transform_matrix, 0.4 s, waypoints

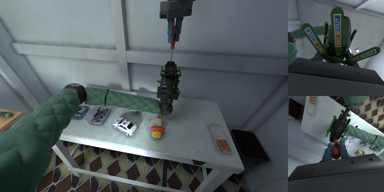R 670 -21 562, 0 -7 -100, -65 76 -5, 22. L 651 -29 396, 0 1 100, -1 100 -1, 57. Base. Head 9 39. Camera 149 14 684, 76 13 -64, 16 -99 0
right matrix: -0.761 -0.648 0.003 0.670 -0.647 0.760 -0.066 -0.021 0.040 -0.052 -0.998 0.562; gripper: 0.022
left matrix: 1.000 -0.010 0.003 0.651 0.010 1.000 0.008 -0.029 -0.003 -0.008 1.000 0.396; gripper: 0.057
base: 0.000 0.000 0.000
head: 0.164 0.681

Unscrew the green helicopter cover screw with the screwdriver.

right matrix: 0.088 -0.996 -0.003 0.672 -0.994 -0.087 -0.061 -0.021 0.061 0.009 -0.998 0.558; gripper: 0.000
left matrix: 1.000 -0.009 -0.001 0.651 0.009 1.000 0.005 -0.029 0.001 -0.005 1.000 0.399; gripper: 0.047
